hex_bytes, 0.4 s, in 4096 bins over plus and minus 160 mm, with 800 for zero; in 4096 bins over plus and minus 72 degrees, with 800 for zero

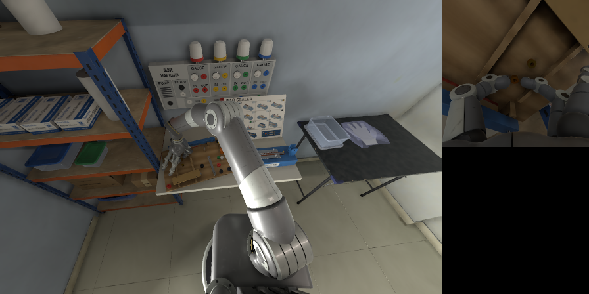R -254 829 543, -5 100 -8, -57 -9 -82, 19, tips 0 -22 158, 30 124 157, 0 20 160, -30 125 157. Base. Camera 1683, 0 79 61, 100 0 0

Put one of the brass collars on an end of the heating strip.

800800800800800800EBB8008137F98008008008007C87F3800800800800800800
